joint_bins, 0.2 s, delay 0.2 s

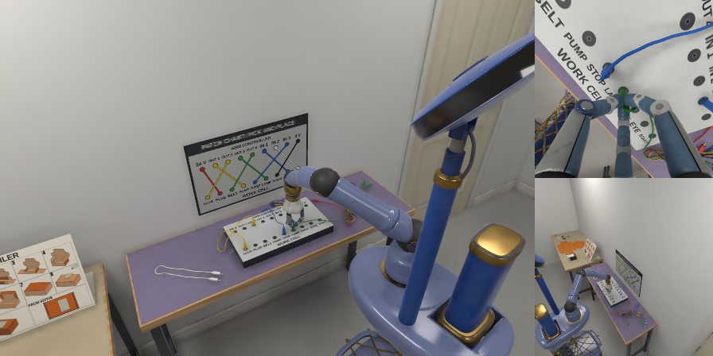R joints -42 56 -48 92 48 55 47, 564 96 85, 1 0 -100, 35 -94 1, 2, tips 0 -9 146, 8 5 146, -8 4 146. Torso joints 591. Base. Camera -356 830 1157, 69 -45 -57, -58 -81 -6

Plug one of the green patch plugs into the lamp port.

128 126 127 129 127 129 128 54 128 126 128 132 130 128 125 130 128 128 128 128 128
